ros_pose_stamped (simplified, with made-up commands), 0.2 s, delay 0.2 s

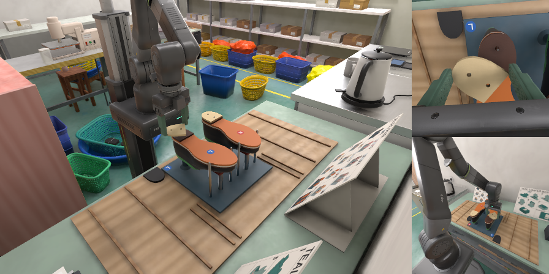R 414 -148 211, 0 0 -100, -1 100 0, 78. Base. Camera 997 -575 650, -59 58 -56, 71 70 -3
pose: {position: {x: 0.4139, y: -0.1484, z: 0.2105}, orientation: {x: 0.004, y: -1.000, z: 0.002, w: 0.001}}
gripper: {position: 0.0777}
base: {forward: 0.0000, left: 0.0000, turn_left: 0.000}

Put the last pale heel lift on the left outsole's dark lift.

pose: {position: {x: 0.4066, y: -0.1243, z: 0.2081}, orientation: {x: -0.298, y: -0.955, z: -0.001, w: 0.004}}
gripper: {position: 0.0750}
base: {forward: -0.0001, left: 0.0001, turn_left: 0.000}
